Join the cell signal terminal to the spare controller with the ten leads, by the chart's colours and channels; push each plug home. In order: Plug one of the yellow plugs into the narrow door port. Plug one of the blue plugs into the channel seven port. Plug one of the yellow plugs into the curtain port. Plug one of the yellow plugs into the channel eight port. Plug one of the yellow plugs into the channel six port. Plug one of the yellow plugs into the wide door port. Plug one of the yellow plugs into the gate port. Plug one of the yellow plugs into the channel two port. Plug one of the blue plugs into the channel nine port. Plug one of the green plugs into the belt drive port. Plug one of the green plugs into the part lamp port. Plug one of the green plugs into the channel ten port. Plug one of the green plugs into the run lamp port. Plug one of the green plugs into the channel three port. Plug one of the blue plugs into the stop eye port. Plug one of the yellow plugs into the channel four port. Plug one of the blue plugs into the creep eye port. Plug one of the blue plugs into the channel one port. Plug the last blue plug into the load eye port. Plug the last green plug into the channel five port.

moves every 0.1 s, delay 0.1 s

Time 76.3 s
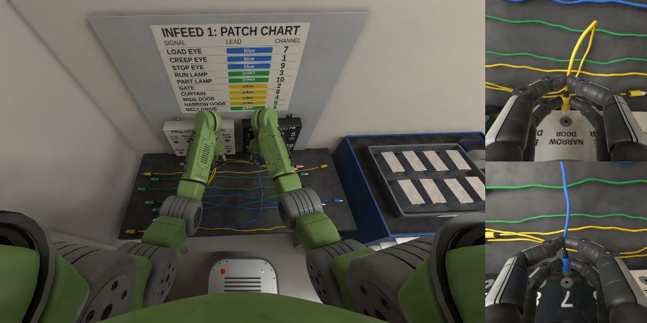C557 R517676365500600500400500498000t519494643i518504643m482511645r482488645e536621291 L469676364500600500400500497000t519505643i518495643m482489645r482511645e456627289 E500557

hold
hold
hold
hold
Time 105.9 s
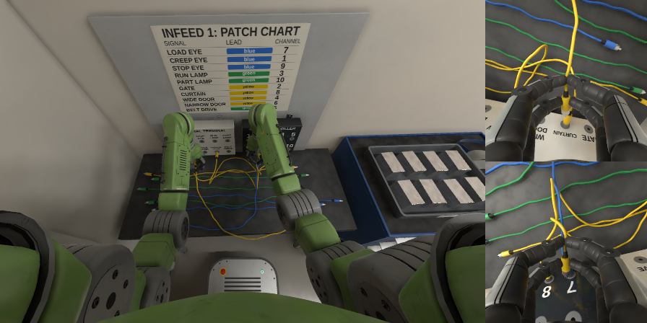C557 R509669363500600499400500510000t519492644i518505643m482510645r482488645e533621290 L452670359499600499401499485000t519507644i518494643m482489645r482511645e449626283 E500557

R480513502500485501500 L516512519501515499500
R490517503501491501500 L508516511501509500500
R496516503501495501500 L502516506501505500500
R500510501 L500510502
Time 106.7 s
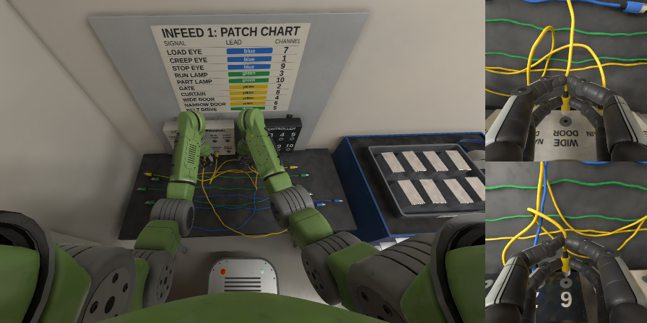C557 R505676365499600500400499497000t519492644i518505643m482510645r482488645e531622292 L455677363500600500400500497000t519507644i518494643m482489645r482511645e451627287 E500557

L500499499
L500499498
hold
R501499499500500499500
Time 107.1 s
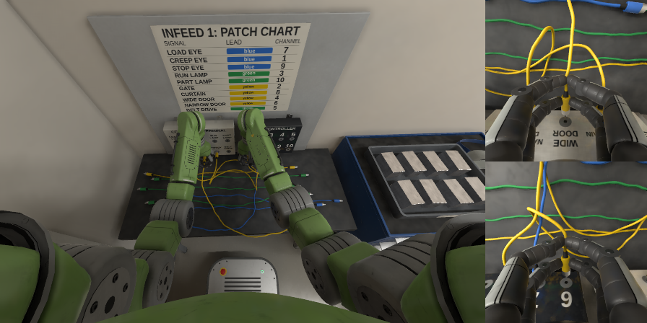C557 R505676365499600500400499497000t519492644i518505643m482510645r482488645e531622292 L455677363500600500400500497000t519507644i518494643m482489645r482511645e451627287 E500557

hold
hold
hold
R500499502 L500498502500501500500
R500499504 L500498504
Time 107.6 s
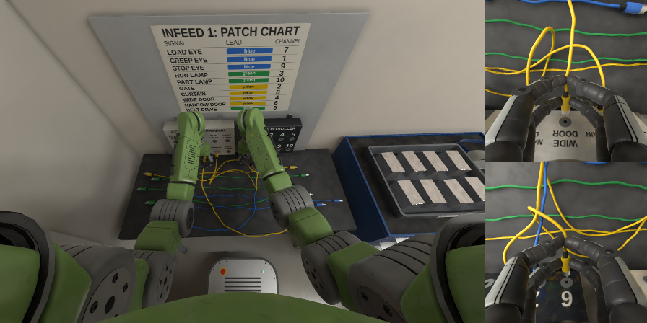C557 R506676365500600500400500497000t519492644i518505643m482510645r482488645e530621292 L455677363500600500400500497000t519507644i518494643m482489645r482511645e451627287 E500557

R500499505 L500499505500501500500
R500500505 L500500504
R500500504 L500498504
R500499504 L500498504
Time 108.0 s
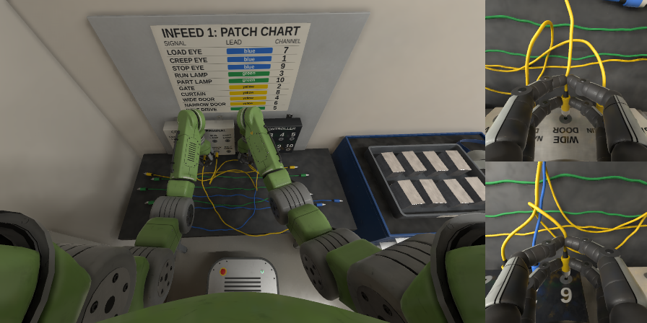C557 R505676367500600499400500497000t519492644i518505643m482510645r482488645e530620294 L455676366500600500400500499000t519507644i518494643m482489645r482511645e451626289 E500557

R500499505 L500499505
R500500506 L500499506
R500499507 L500498508
R500499509 L500498510
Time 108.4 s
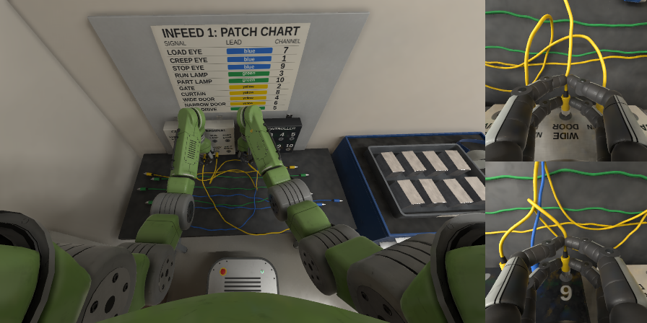C557 R505677370500600499400500497000t519492644i518505643m482510645r482488645e529619298 L455676368500600500400500498000t519507644i518494643m482489645r482511645e451625293 E500557

R500499511 L500498511
R500499512 L500499512
hold
L500499507
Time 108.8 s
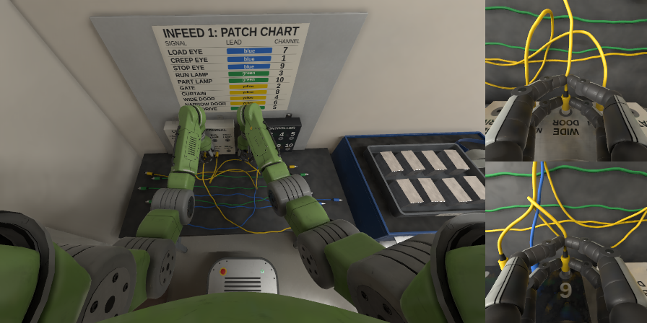C557 R505677373500600499400500498000t519492644i518505643m482510644r482487645e529617301 L455677371500600499400500498000t519507644i518494643m482489644r482512645e451624296 E500557

R501499502 L500498503
R501500498 L500498499
R501500498 L500499498
hold
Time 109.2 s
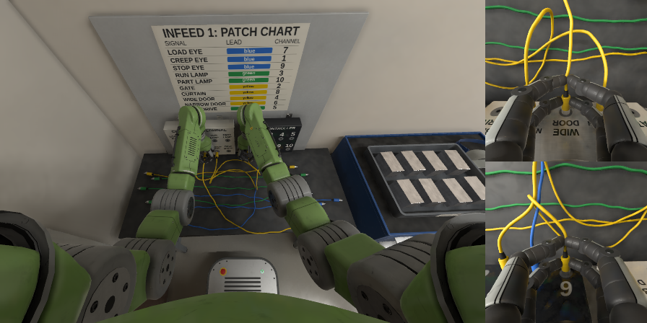C557 R505677371500600499400500497000t519492644i518505643m482510644r482487645e529618298 L455676369500600500400500498000t519507644i518494643m482489645r482511645e451624293 E500557

hold
hold
Rt500522487i500470480m500466479r500535479 Lt499479487i500530480m500535478r500465478
Rt500510494i500485492m500481490r500521490 Lt500491495i500515492m500520490r500480490
Rt500496501i500504501m500500499r500502500 Lt500505501i500496501m500501500r500499500
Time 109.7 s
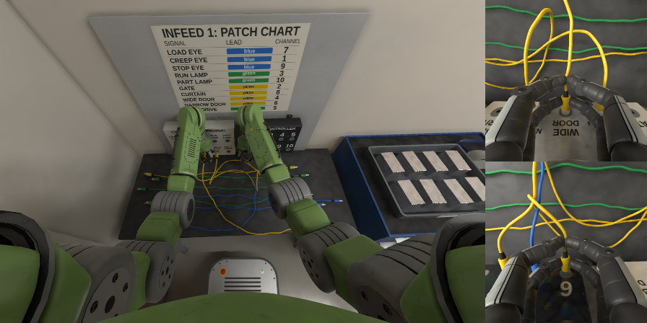C557 R505676370500600500400500497000t519491645i518506644m482511645r482487645e529619297 L455676369500600500400500499000t519508644i518494644m482488645r482512645e451625292 E500557

Rt500491502i500512503m500507502r500495502 Lt500510503i500489503m500494502r500506502
Rt500490502i500514503m500507502r500494502 Lt499511503i500487503m500493502r500506502
Ri500512503m500507502 Lm500494501r500506501
Rt500498500i500504501m500503500r500498500 Lt500502500i500496500m500497500r500503500
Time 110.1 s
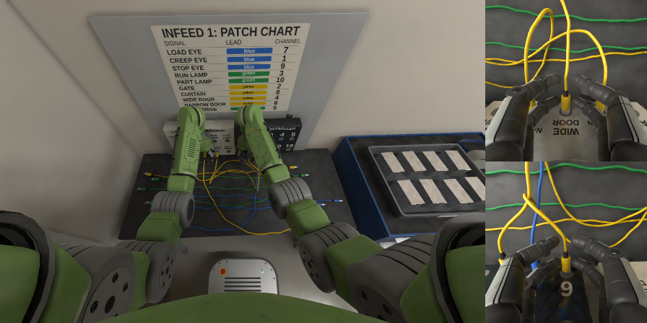C557 R505677370500600500400500497020t519482647i518518646m482517647r482482647e529619297 L455676369500600500400500499020t518518647i518482647m482482647r482517647e451624292 E500557

Rm500501500 Lm500499500r500501500
R500495496t500501500i500499500m500499500 L501495497i500501500m500501500r500499500
R500487492500502500500i500499500 L501490493500499500500
R505483489500507500500 L497485490500495500500
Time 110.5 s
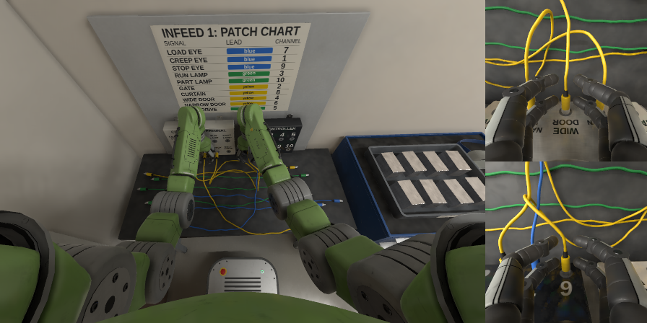C557 R505673368500600500400500500020t519482646i518518647m482518647r482482646e530619296 L455674367500600500400500497020t519518646i518482647m482482647r482518647e451624291 E500557

R514484488500513500500 L491483487500491500500
R522490490500519500500 L481486488500487500500
R527497493500523500500 L471495490500483500500
R529502496499525500500 L464502493500480500500
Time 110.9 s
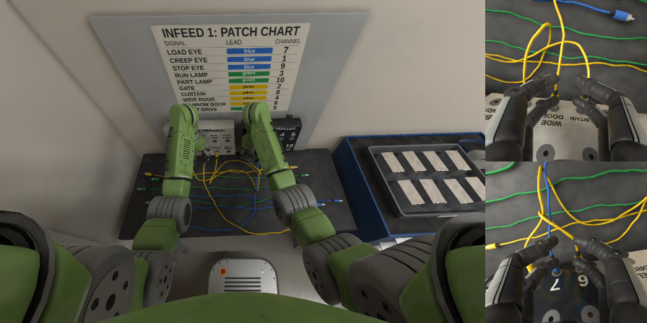C557 R514670365500600500404500528020t519482646i518518647m482518647r482482646e533621292 L445670363500600501403500477020t519518646i518482647m482482647r482518647e448625288 E500557

R530503497499525500500 L463504494499478500500
R530502497500525500500 L462503494499478500500
R530502496500525500500 L462502494500479500500
R529502496500525500500 L463502493500479501500
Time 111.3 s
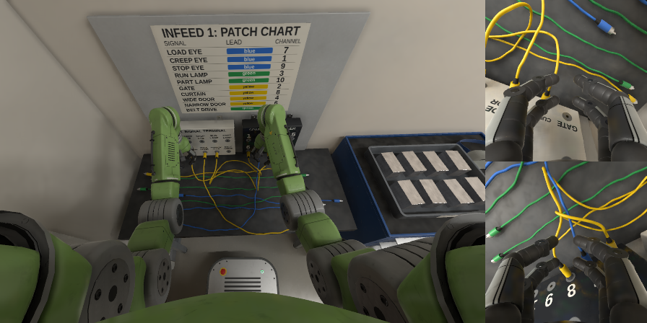C557 R525671364499600500418499557020t519482646i518518647m482518647r482482646e539624289 L431671361501600500413500451019t519518646i518482647m482482647r482518647e442626287 E500557

R530502496500525499500 L463502492500479501500
R530502497500525499500 L463501493500479501500
R530502497500525500500 L462502493500479500500
R529503497500525500500 L463503494500479500500
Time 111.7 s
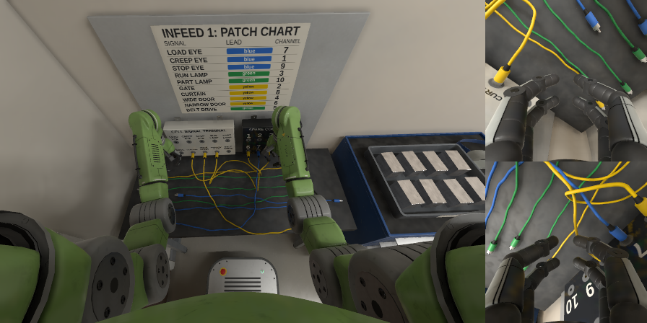C557 R538672363500600500443500582020t519482646i518518647m482518647r482482646e544626288 L415672359500600500432500427019t519518646i518482647m482482647r482518647e436627287 E500557

R529503497500525500500 L463505494500479501500
R529505497500525500500 L463507495500479501500
R529507499500525500500 L465510496500479500500
R526513503499523500500 L468515498500480499500
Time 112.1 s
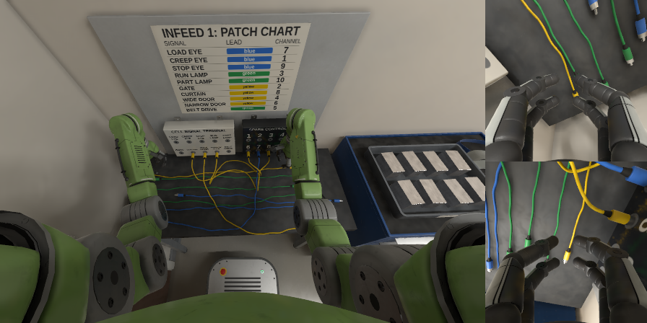C557 R550675363499600500477500597020t519482646i518518647m482518647r482482646e548628287 L400676358501600499457500410019t519518646i518482647m482482647r482518647e430627288 E500557

R520521508499520501500 L474521500500482499500
R512525510500514502500 L481522501500486499500
R504522510501507502500 L488518501500491500500
R500514507501502501500 L494511500500495500500
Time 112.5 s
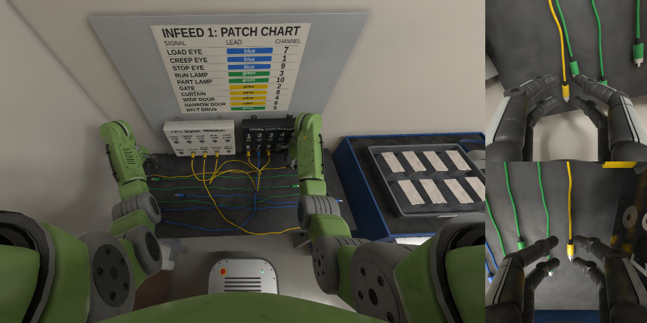C557 R555685367497600499498501600020t519482646i518518647m482518647r482482646e551629290 L391685358503600499478499402019t519518646i518482647m482482647r482518647e425626290 E500557

hold
hold
hold
L501499499
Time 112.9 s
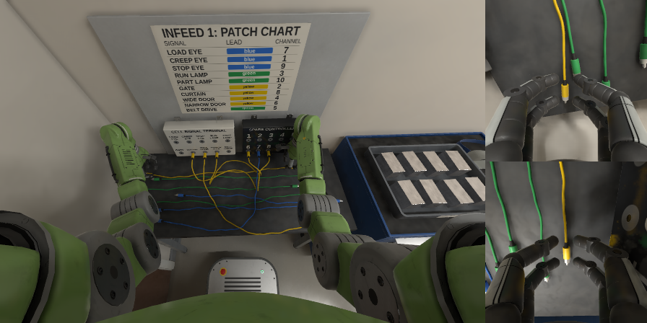C557 R555686367497600500498500600020t519482646i518518647m482518647r482482646e551629290 L390686358503600499479499402019t519518646i518482647m482482647r482518647e425626290 E500557

R500502499 L501501500500499500500
R500506499500501500500 L502504501500497500500
R500510499500502500500 L502509502500494500500
R501512499 L502513502501493500500
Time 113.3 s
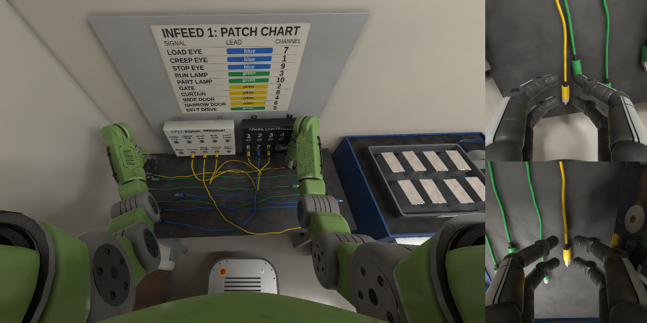C557 R555688367497600500499500600020t519482646i518518647m482518647r482482646e551629290 L391688359503600499483499401019t519518646i518482647m482482647r482518647e425626291 E500557

R501513498500501500500 L502513501501494500500
R500512498 L502510502
R500510498 L502509502
R501508499 L501509501
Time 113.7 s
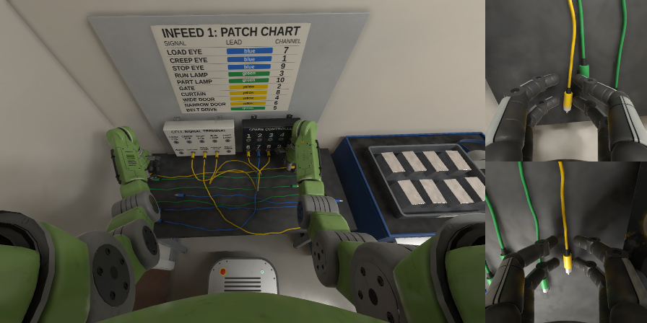C557 R555693367497600499500501600020t519482646i518518647m482518647r482482646e551630290 L391693360503600499489500401019t519518646i518482647m482482647r482518647e425627292 E500557

R501507499t500502499i500496499m500496499r500503499 L501508500t500498499i500503499m500503499r500497499
R501505499t500510497i500485495m500485495r500514495 L501505500t500491497i500514495m500514495r500486495
R500505498t500518492i500474487m500475488r500525488 L501505499t500482492i500526488m500525488r500474488
Rt500522489i500470483m500469483r500531483 Lt500478489i500532482m500532482r500467482
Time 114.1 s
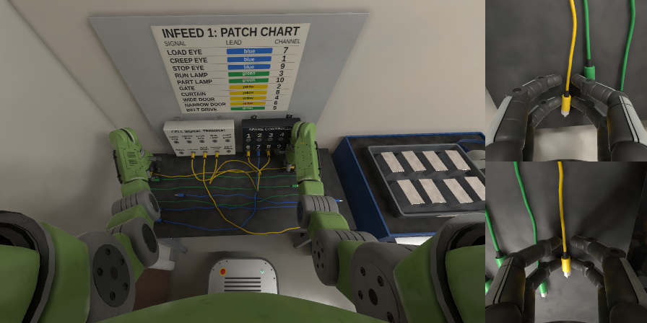C557 R555695368497600500500500600000t519491644i518506643m482512645r482487644e550630291 L391695362503600500489500401000t519509643i518494642m482488644r482512644e424627293 E500557

Rt500493503i500510504m500504502r500497502 Lt500485493i500520489m500527486r500472486
Rt500497502i500503503m500498501r500501501 L501503498t500503502i500498502m500502500r500498500
Rt500509496i500486493m500482492r500518492 Lt500492497i500514494m500518493r500482493
Rt500523487i500468480m500467480r500533480 L501503498499500500500t500481489i500528482m500532481r500468481
